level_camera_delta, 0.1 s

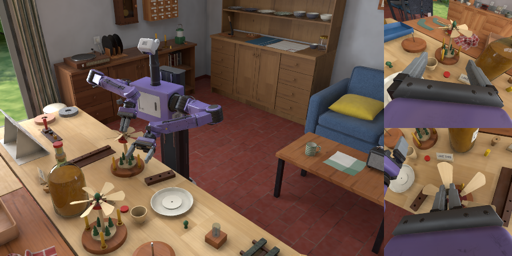R -387 843 1579, -20 74 -64, -95 1 32, 11. L -277 871 1334, -34 27 -90, -94 0 35, 94. Base. Camera 1852, 0 47 88, 100 1 0

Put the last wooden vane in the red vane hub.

R485513498500499500496 L500500500 B500500500
